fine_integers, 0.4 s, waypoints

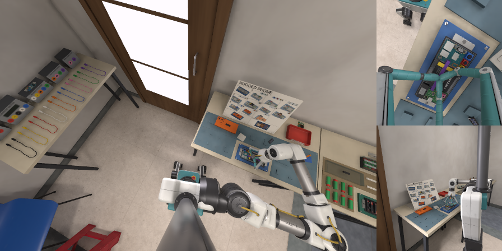R 295 -444 6, 0 0 -100, 96 -28 0, 2, tips 0 -8 166, 6 4 166, -6 4 166. Base. Camera 120 -1 948, 36 6 -93, 15 -99 -1
29540,-44403,589,-25096,-18818,30,161,0,-753,16609,629,358,16603,-584,360,16647,0,0,0

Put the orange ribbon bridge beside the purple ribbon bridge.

29934,-46562,3246,-28289,-13342,-62,1870,0,-1551,16765,1380,826,16703,-1355,824,16743,10,-2,-1
